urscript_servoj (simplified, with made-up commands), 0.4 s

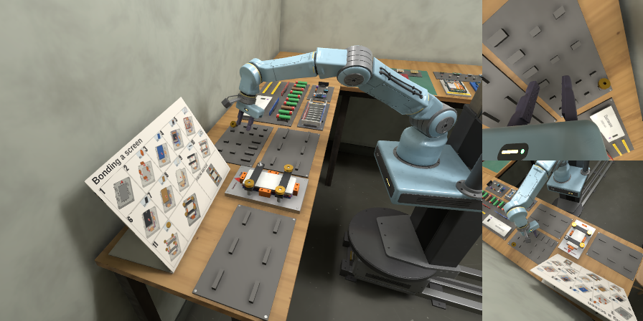R joints -22 54 -40 60 22 74 83, 760 78 93, 26 11 -96, 84 -51 17, 38. Torso joints 426. Base. Camera 582 1012 619, 15 -79 -60, -99 -17 -3
servoj([-0.3848, 0.9479, -0.6920, 1.0409, 0.3879, 1.2851, 1.4556])
rq_move(120)
set_torso([0.426])
set_base([0.000, 0.000, 0.0000])

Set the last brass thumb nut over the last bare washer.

servoj([-0.2357, 1.0940, -0.7662, 0.7833, 0.3329, 1.3742, 1.5852])
set_base([0.000, 0.000, -0.0002])
